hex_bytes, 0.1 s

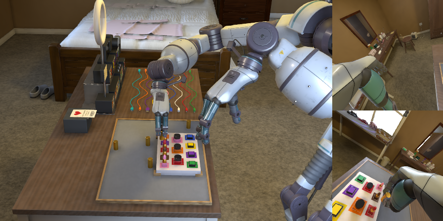R -3 819 1405, -1 100 -3, -9 -3 -100, 9, tips 21 42 153, 33 73 154, 9 71 154. L 154 531 937, 0 100 0, 74 0 67, 119, tips 22 14 152, 30 -130 154, 6 -130 154. Camera 962, 1 46 89, 100 -2 0

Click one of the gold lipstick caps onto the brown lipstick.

8218578267FC7FE7C8FFF800800800800800800800800800801800800800800800000800800800800800800800800800
